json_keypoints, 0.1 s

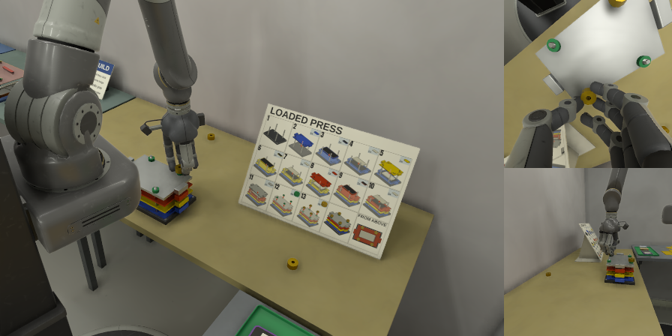R 406 127 117, 5 -1 -100, 38 92 0, 14, tips 0 -19 174, 30 12 178, 0 18 178, -30 -3 172. Base. Camera -145 -646 794, 60 55 -58, 71 -70 7
{"arm": {"points": [400.6, 128.9, 236.5, 399.6, 111.6, 116.6, 412.5, 142.8, 116.8], "thumb": [0.0, -19.0, 174.5], "index": [30.3, 12.1, 178.3], "middle": [0.0, 18.0, 177.7], "ring": [-30.3, -2.8, 172.2]}, "base": [0.0, 0.0, 0.000]}

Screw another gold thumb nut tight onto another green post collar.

{"arm": {"points": [400.2, 127.2, 237.5, 396.6, 116.0, 117.6, 411.8, 129.6, 117.6], "thumb": [0.0, 4.6, 162.8], "index": [30.3, -3.9, 171.7], "middle": [0.0, 2.0, 171.7], "ring": [-30.3, -2.3, 172.4]}}
